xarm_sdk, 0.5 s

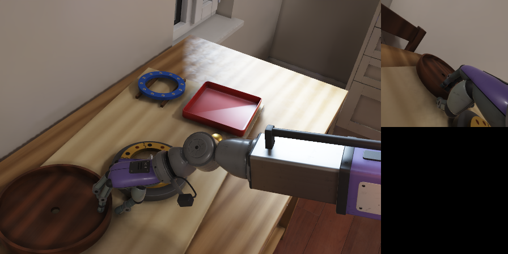R 797 -44 808, 34 12 -93, 90 24 36, 21, tips 15 30 121, 23 67 123, 6 66 123, -8 29 69, -17 31 62. Base. Camera 572 487 1484, 12 -77 -62, -97 -23 10
arm.set_servo_cartesian([797.4, -44.4, 807.8, 158.8, -1.5, 105.3])
arm.set_gripper_position(189)
arm.move_thumb(15.3, 30.4, 120.7)
arm.move_index(23.1, 66.8, 122.9)
arm.move_middle(6.3, 65.5, 122.5)
arm.move_ring(-7.7, 29.0, 69.0)
arm.move_little(-17.5, 30.9, 61.9)
base.move(0.0, 0.0, 0.0)

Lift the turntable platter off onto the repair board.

arm.set_servo_cartesian([796.6, -45.4, 807.1, 158.9, -1.5, 105.3])
arm.set_gripper_position(209)
arm.move_thumb(14.8, 27.4, 123.1)
arm.move_index(24.1, 65.8, 122.9)
arm.move_middle(6.3, 65.2, 123.0)
arm.move_ring(-8.5, 31.3, 77.7)
arm.move_little(-17.9, 32.6, 69.2)
